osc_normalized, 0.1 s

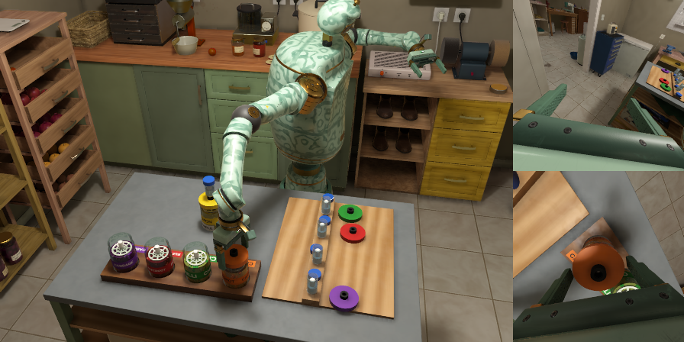R 42 -808 128, 0 0 -100, -22 -98 0, 97. L 433 375 266, 61 -72 -34, -76 -65 1, 110. Base. Camera 527 -1673 1125, -34 74 -58, 92 40 -3

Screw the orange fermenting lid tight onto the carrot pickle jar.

[-0.003, 0.000, -0.002, 0.000, -0.001, 0.282, -0.76, 0.000, 0.000, 0.000, 0.000, 0.000, 0.000, -1.00, 0.000, 0.000, 0.000]
